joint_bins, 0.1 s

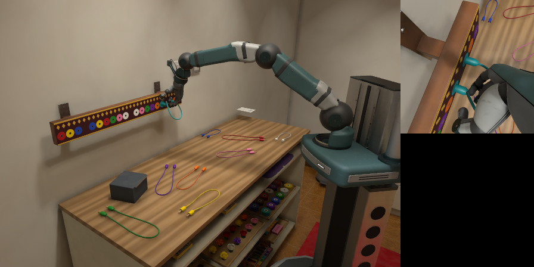R joints 34 47 56 54 122, 686 -400 1120, 79 8 -61, -51 -47 -72, 16, tips 17 25 106, 17 69 108, 7 43 74. Torso joints 673. Base. Camera 710 968 1506, -13 -92 -37, -99 15 0

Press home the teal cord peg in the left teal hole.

128 128 128 128 128 40 128 128 128 128 128 128 128 128 128 128 128 128 128
